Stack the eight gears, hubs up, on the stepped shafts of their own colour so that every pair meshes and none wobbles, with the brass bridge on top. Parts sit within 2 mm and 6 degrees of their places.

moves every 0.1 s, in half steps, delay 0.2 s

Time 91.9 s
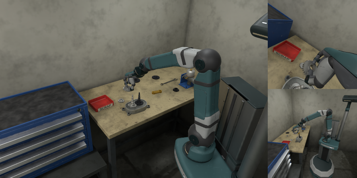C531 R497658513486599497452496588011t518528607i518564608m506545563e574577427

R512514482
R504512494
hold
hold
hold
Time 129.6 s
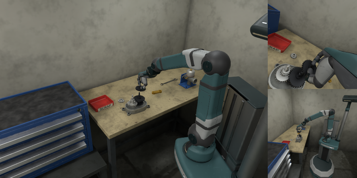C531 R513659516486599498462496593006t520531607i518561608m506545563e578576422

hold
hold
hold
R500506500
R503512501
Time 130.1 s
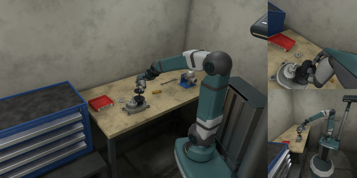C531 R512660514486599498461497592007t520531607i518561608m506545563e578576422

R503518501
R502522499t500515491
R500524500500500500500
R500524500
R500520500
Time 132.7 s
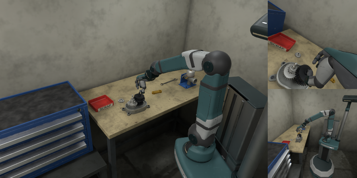C531 R509659516486599497460497592014t517526606i517567608m506543574e576576425

R409502547500490500500
R409512547500492500500
R423530539501494502500
R448554526501496502500
R471574514
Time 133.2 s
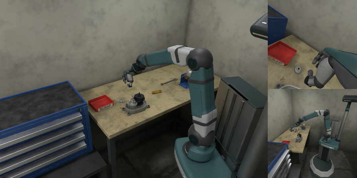C531 R488658528487599496453498588014t517526606i517567608m506543574e562580442

R489584505
R498582501
R502572499
R500556500
R500540500
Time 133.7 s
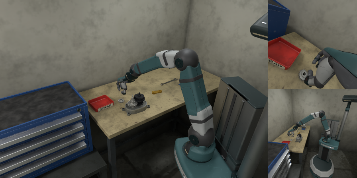C531 R483678531487599496452497588014t517526606i517567608m506543574e555585450

R500520500
R502508499
hold
hold
hold
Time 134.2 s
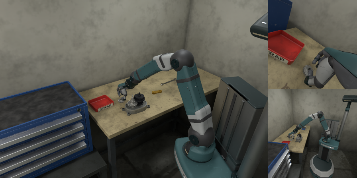C531 R483685531486599496452497588014t517526606i517567608m506543574e553586452

R500508500
R500518500
R500522500
R500520500
R500514500
R500508500
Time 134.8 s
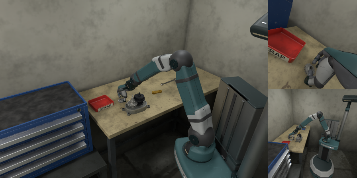C531 R483689531486599496452497588014t517526606i517567608m506543574e552587453

hold
hold
R500500500t500505500i500495500
hold
hold
Ri500495500
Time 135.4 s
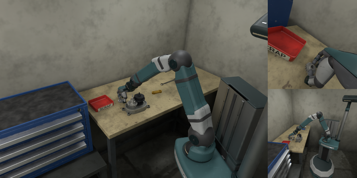C531 R483690531486599496452497588009t517529606i518564608m506543574e552587454

Rt500499499i500497499
Rt500504498i501493497m500500497
Rt501509495i502490494
Rt501511495i502490494m500500497
R500496500t501513495i502488494m500500497
R500488500t501509497i502491496m500500497
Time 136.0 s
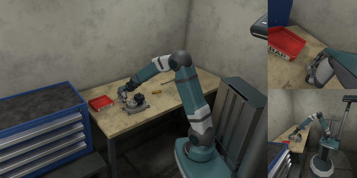C531 R483690531486599496452497588007t518531606i518562607m506544571e552587454

R500472500t500505498i501494498m500500497
R500456500m500500497
R500436500i501494497m500500497
R500416500t500506497i501492496m500500497
R503404497t500507497i501491496m500500497
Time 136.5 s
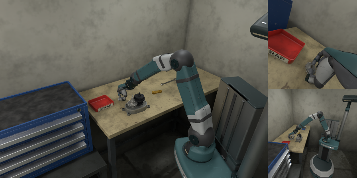C531 R483683531486599496452497588006t518531606i518562608m506544567e554585451

R507402491t500509496i502490495m500501498
R521416474t500510495i502489494m500501498
R541442448t501511494i503488493m500501499
R555468429t501512494i503487493
R559488423
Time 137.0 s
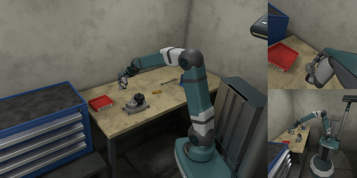C531 R486661527486599496452497588007t518531606i518562608m506545563e564579439

R556500428
R549504440
R534506457
R518512477
R507514491
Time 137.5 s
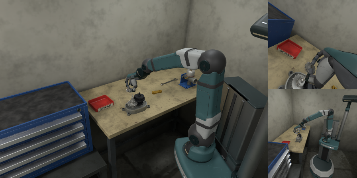C531 R500658509486599496452496588007t518531606i520562609m506545563e577576423

hold
hold
hold
R501506502
R503512501
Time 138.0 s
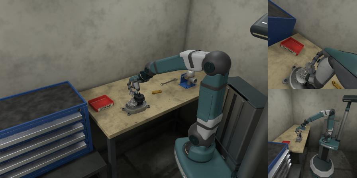C531 R501660507486599496452497588007t518532606i520562609m506545563e577576423

R503516501
R502520499
R500522500
R500522500
R500518500
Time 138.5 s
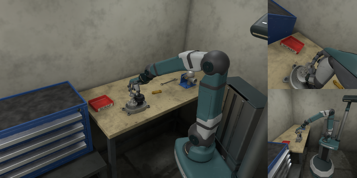C531 R502665507487599496452497588007t518532606i520562609m506545563e576576424

R500514500
R500508500
R500504500
hold
hold
